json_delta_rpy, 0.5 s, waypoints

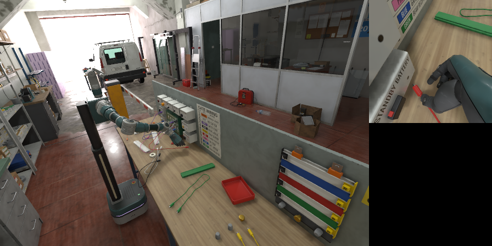R 568 -493 927, 54 17 -82, 0 -98 -21, 12, tips 15 28 124, 15 66 126, 6 44 74, -10 40 66, -21 39 60. Base. Camera 2 -1700 1763, 40 81 -44, 86 -49 -11

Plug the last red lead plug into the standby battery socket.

{"arm": {"position": {"x": 5.0, "y": 1.9, "z": -9.0}, "rotation": {"roll": -2.3, "pitch": -0.2, "yaw": -3.1}, "grip": 0.14, "thumb": {"thumb_x": 0.0, "thumb_y": -1.0, "thumb_z": 0.0}, "index": {"index_x": 0.0, "index_y": 2.0, "index_z": 0.0}, "middle": {"middle_x": -0.1, "middle_y": -0.5, "middle_z": -0.1}, "ring": {"ring_x": -0.1, "ring_y": 0.6, "ring_z": -0.6}, "little": {"little_x": 0.3, "little_y": 0.0, "little_z": 0.0}}, "base": {"forward": 0.0, "left": 0.1, "turn_left": 0.0}}
